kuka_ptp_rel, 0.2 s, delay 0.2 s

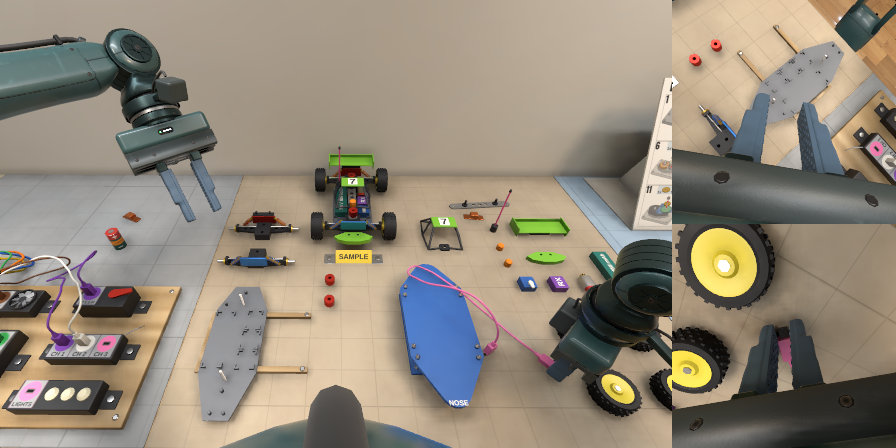R joints 99 78 -124 127 76 -69 10, 320 -326 815, -1 -1 -100, -65 76 0, 12. L joints 101 38 -106 70 139 -100 69, 465 189 993, -51 -39 -76, -61 79 0, 26. Torso joints 359. Base. Head 0 43. Camera 112 0 1292, 73 0 -68, 0 -100 0

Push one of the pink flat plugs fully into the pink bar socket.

R: PTP_REL {A1 5.01, A2 -0.96, A3 6.19, A4 0.37, A5 8.04, A6 -7.87, A7 -0.07}
R: GRIP(0.0)
L: PTP_REL {A1 -0.02, A2 -0.03, A3 0.00, A4 -0.06, A5 0.00, A6 -0.02, A7 -0.03}
